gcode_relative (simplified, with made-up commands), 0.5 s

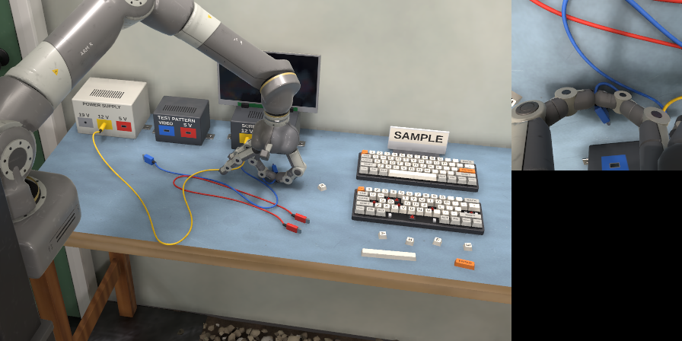R 585 -375 829, 4 1 -100, 12 99 2, 0, tips 0 -13 158, 30 126 155, 0 6 161, -30 127 155. Camera -733 -653 1822, 79 20 -58, 24 -97 0

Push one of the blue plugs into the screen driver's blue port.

G91 G1 X-0.1 Y1.5 Z-0.1 A0.0 B0.0 C0.0 S37.5
M100 (thumb) 0.0 -33.3 13.3
M100 (middle) 0.0 22.7 11.8
